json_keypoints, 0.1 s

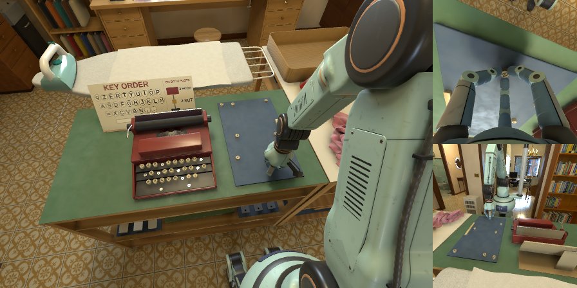R 348 -56 846, 0 0 -100, 17 99 0, 13, tips 0 -15 146, 12 7 147, -13 8 146. Base. Head -8 56. Camera 43 200 1515, 55 -8 -83, -14 -99 0
{"arm": {"points": [348.0, -55.6, 965.7, 344.9, -72.4, 845.7, 350.6, -39.6, 845.6], "thumb": [0.0, -14.5, 146.3], "index": [12.2, 6.6, 146.7], "middle": [-13.4, 7.6, 146.4]}, "base": [0.0, 0.0, 0.000], "head": [-0.138, 0.980]}

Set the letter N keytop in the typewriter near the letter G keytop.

{"arm": {"points": [348.0, -55.7, 965.6, 345.3, -70.5, 845.7, 350.3, -41.6, 845.6], "thumb": [0.0, -13.3, 145.7], "index": [9.8, 6.2, 145.1], "middle": [-11.5, 6.9, 144.9]}, "base": [0.2, 0.2, 0.000], "head": [-0.138, 0.978]}
